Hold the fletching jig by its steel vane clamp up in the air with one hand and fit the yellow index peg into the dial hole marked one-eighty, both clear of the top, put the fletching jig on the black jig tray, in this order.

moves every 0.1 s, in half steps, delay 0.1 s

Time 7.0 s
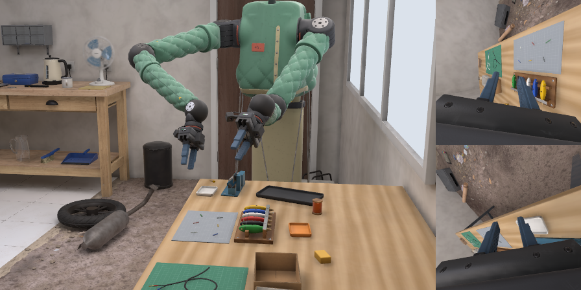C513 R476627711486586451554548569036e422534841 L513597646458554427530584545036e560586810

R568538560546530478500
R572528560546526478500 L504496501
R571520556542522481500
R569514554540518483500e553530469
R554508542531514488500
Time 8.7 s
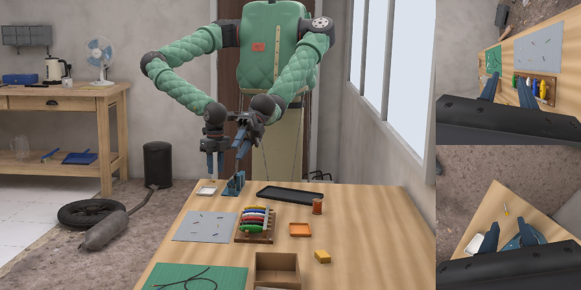C513 R498636729500600499578500563036e434542833 L514597646458554427530584545036e560586811

hold
R502506502500500500486
R502518502
R502532500
R502538498
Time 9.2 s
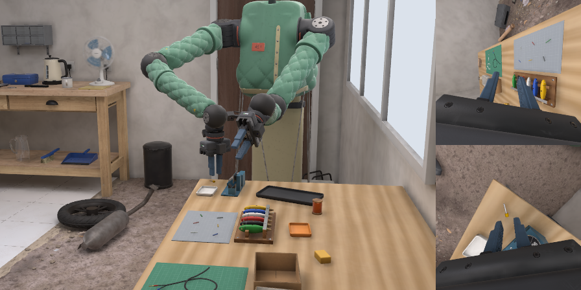C513 R498640729500600500578500563022e435544833 L514597646458554427530584545036e560586810

R502532500500500500500
R502520502
R502510502
R502506502500500500478
hold
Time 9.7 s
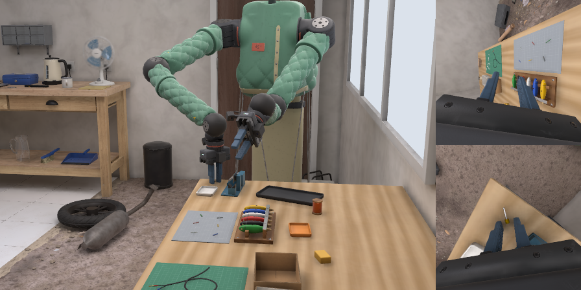C513 R498646729500600500578500563022e437548833 L514597646458554427530584545036e560586810

hold
hold
Re519506490
R504492501
R504482501498502496500
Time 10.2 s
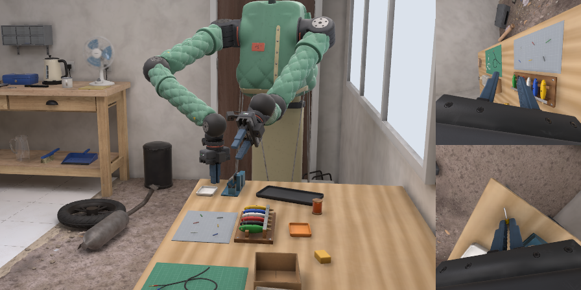C513 R498646729500600500578500563007e437547833 L514597646458554427530584545036e560586810

R504458498493504489500
R505438495485508480500 L501496506
R506432485476512469500 L496502519501506494500e524500483
R505438473471514459500 L492512533502514486500e540514483
R501448462466516454500 L487532560504526471500e559534489
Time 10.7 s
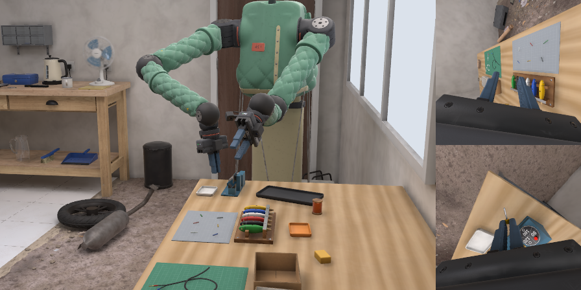C513 R499633726521596484582492557007e426547841 L513598649457556429536582544036e563589811

R502456453464516452500 L481548587507538461500e553540502
R502462451464516452500 L483556605508546453500
R498458450464518452500e495568537 L486554615510552450500
R496456450464518450500e502576536 L493552624509554446500
R496454450464518450500e515588536 L505548624509552446500
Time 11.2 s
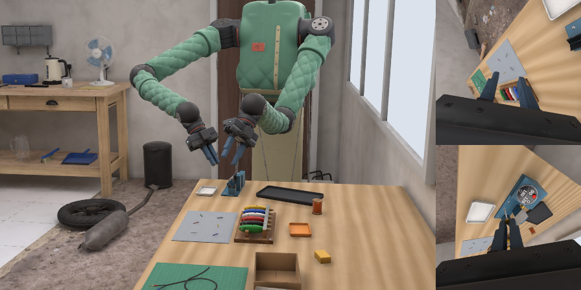C513 R498621711555566449582471550007e418560854 L508613679463580452583551521036e572603818

R496456452462518450500e530604533 L518544625511552446500
R496454452462520450500 L527536622513552446500
R492454453464520450500 L537530616513552446500
R492454455464518452500 L539522600512546450500
R489456457464518454500 L533514574509534463500
